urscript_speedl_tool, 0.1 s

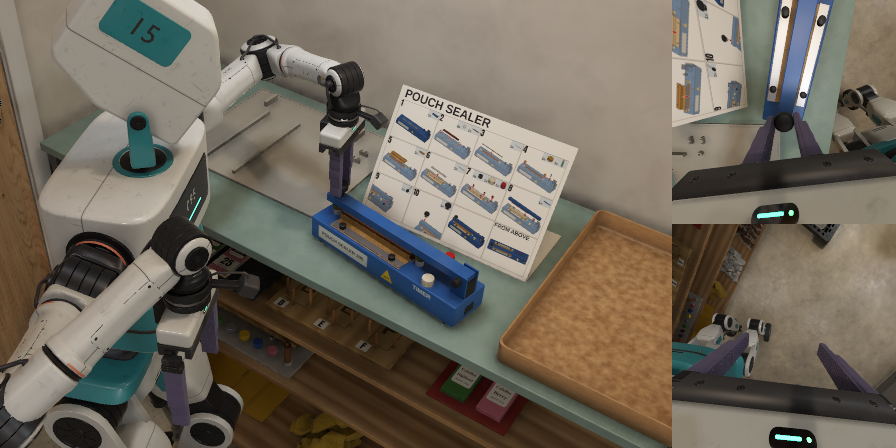R -173 985 839, 0 100 0, -18 0 -98, 128. L 45 1111 1496, 0 100 0, -42 0 -91, 34. Base. Camera 1250, 2 63 77, 100 -3 0

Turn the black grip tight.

speedl(in_tool([0.000, 0.000, 0.000, 0.00, 0.00, 0.00]), a=5) # right
rq_move(0) # right
speedl(in_tool([0.000, 0.000, 0.000, 0.00, 0.00, 0.03]), a=5) # left
rq_move(165) # left
set_base([0.000, 0.000, 0.00])
